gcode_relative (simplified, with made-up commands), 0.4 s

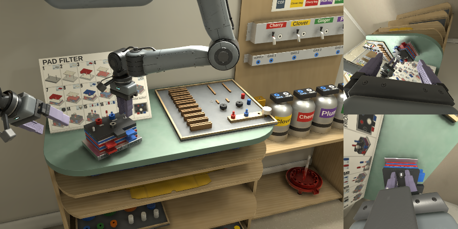R 128 -22 115, 0 0 -100, -71 -70 0, 25. L -139 175 244, 41 -54 -73, 35 84 -43, 94. Base. Camera -954 -77 735, 85 -9 -51, -12 -99 -1

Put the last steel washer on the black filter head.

T1 G91 G1 X40.0 Y-66.0 Z9.0 A0.0 B0.1 C-8.0 S28.8
